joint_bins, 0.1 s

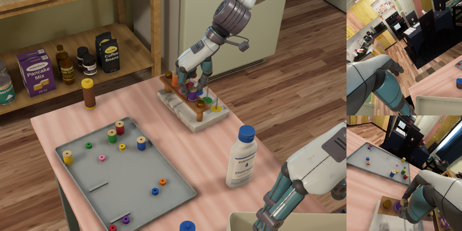R joints 50 101 -58 130 46 -45 65, 485 -497 1008, 0 0 -100, 98 -18 0, 10, tips 22 36 153, 23 78 155, 9 55 79. L joints 105 46 -63 112 66 -97 58, 687 158 1331, 0 0 -100, -100 0 0, 119, tips 22 14 152, 30 -130 154, 6 -130 154. Torso joints 533. Base. Camera 1052 411 1886, -35 -64 -68, -88 47 2

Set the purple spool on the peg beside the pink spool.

128 128 128 128 128 128 128 0 127 122 130 127 134 130 128 129 128 128 128 128 128 128 128 128 255 128 128 128 128 128 128 128 128 128 128 128 128 128
